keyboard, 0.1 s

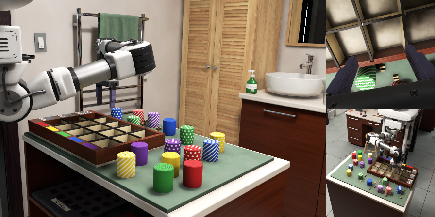R -222 271 1301, 0 100 0, -71 0 71, 76. Base. Camera 405, 1 22 98, 100 -3 0

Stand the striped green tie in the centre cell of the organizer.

> d23 f2 w5
